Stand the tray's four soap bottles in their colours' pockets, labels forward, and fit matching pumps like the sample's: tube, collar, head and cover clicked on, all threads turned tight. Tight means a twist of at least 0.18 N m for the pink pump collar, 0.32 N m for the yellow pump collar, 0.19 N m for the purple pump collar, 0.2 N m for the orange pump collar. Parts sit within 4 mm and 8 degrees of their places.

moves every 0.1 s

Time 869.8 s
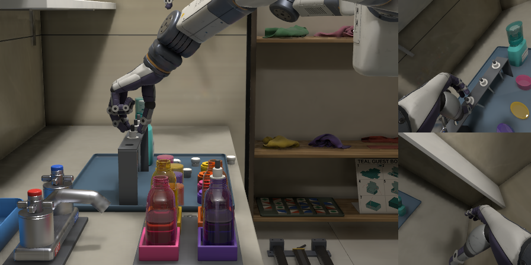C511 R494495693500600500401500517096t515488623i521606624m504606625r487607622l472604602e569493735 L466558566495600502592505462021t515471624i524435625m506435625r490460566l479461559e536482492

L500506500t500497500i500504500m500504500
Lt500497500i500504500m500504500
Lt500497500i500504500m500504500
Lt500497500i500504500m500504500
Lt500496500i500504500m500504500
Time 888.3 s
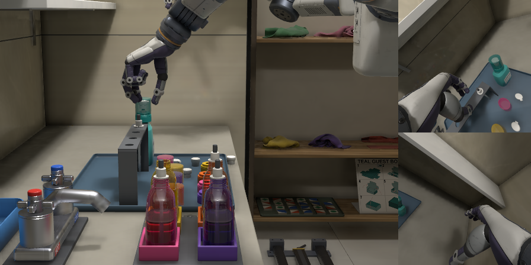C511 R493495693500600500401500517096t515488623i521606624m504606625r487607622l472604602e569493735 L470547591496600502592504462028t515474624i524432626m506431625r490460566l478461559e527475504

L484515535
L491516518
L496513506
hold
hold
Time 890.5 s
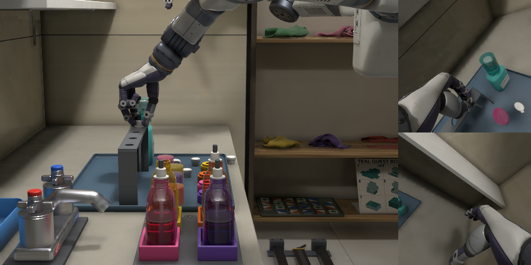C511 R493495693500600500401500517096t515488623i521606624m504606625r487607622l472604602e569493735 L467560598495600502592505462010t515468625i524444626m506443626r490460566l478461559e519482515

Lt501486496i499507498m500504498r500500497l501500497
Lt501488497
L500495500t501490497r500500497l501500497
L500487500r500500497l501499497
L500471500r500500497
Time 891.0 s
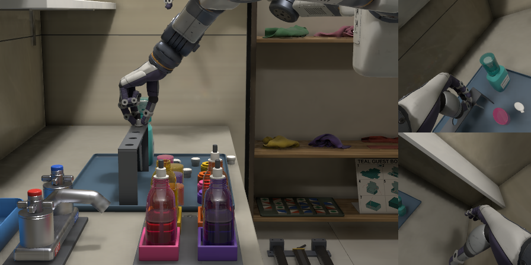C511 R493495693500600500401500517096t515488623i521606624m504606625r487607622l472604602e569493735 L467559598495600502592505462007t515466624i524445626m506443626r490460562l479461555e520482515

L500453500e507473494
L500439500t502490497m499505497r500500497l500500498e509467494
L500431500e511464495
L502434496e513470492
L503441488t502489497m500504498r499499498l500499499e516474487
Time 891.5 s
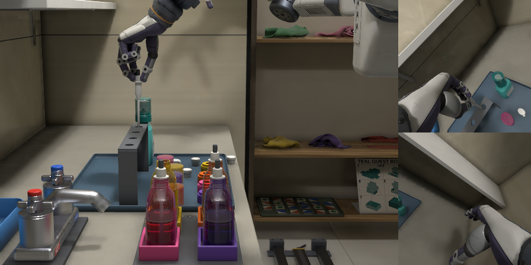C511 R494495693500600500401500517096t515488623i521606624m504606625r487607622l472604602e569493735 L467532598495600502592505462007t515466624i524445626m506443625r491460558l479460552e524468512

L506453474i498507497
L509465458t502488496l500499499
L511477443r500498499l500499499
L512488434m500505498
L512496429e545517451
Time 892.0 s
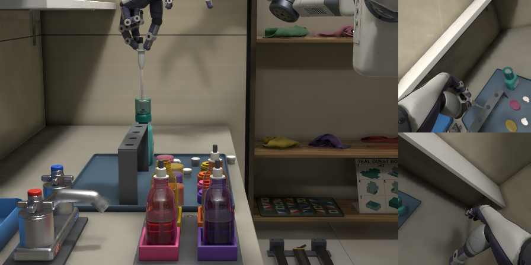C511 R494495693500600500401500517096t515488623i521606624m504606625r487607622l472604602e569493735 L471516578495600502592505462006t515465624i524445626m506443625r490458556l478459551e538466495

L513501429t502487496i498508497r500499499e547521455
L513503429e549523460
L513505429
L513506429t502486496m500506498
L514507429
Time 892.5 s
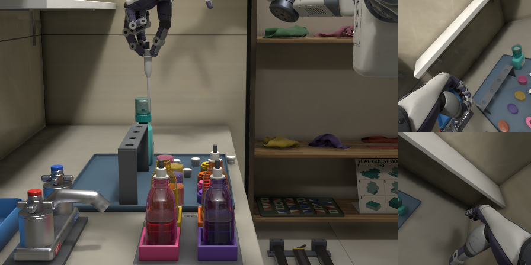C511 R494495693500600500401500517096t515488623i521606624m504606625r487607622l472604602e569493735 L477517544495600502592505461006t515465624i524445626m506443625r490457556l478459551e561478476

L515508429
L516509430
L516511437
L515514448
L510516464
